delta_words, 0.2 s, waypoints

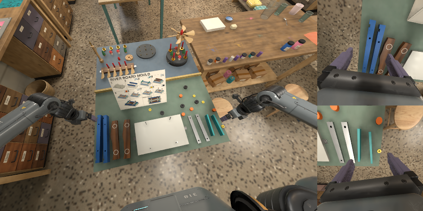R 475 688 210, 0 100 0, 92 0 39, 94. L -475 688 182, 0 100 0, 98 0 17, 94. Base. Head -12 67. Camera 1707, 0 92 39, 100 0 0

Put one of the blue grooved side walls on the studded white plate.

L left 1 down 18 close 40 B500500500
